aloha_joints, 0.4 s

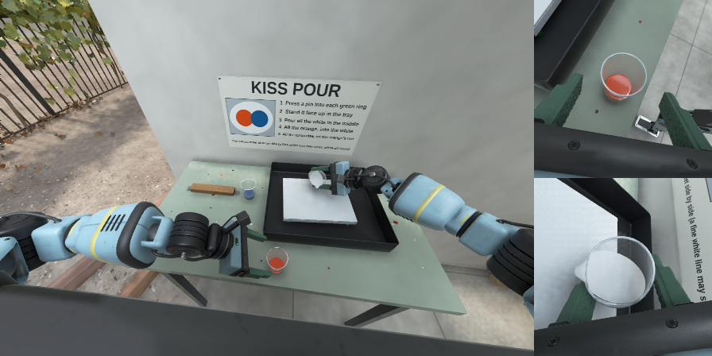R joints 77 37 -79 73 -61 26 56, 643 -127 104, 48 74 -48, 53 19 83, 54. L joints 72 50 -86 133 -126 43 -170, 325 39 103, 16 -70 -69, -97 -24 1, 85. Torso joints 492. Base. Head 6 44. Camera 129 9 580, 72 7 -69, 10 -99 0
[1.249, 0.865, -1.509, 2.323, -2.201, 0.753, -2.967, 0.78, 1.349, 0.648, -1.383, 1.265, -1.073, 0.461, 0.973, 0.49, 0.492, 0.000, 0.000, 0.000, 0.104, 0.768]

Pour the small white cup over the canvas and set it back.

[1.248, 0.865, -1.509, 2.323, -2.202, 0.753, -2.967, 0.78, 1.244, 0.639, -1.248, 1.271, -1.079, 0.466, 0.599, 0.48, 0.492, 0.000, 0.000, 0.000, 0.106, 0.769]
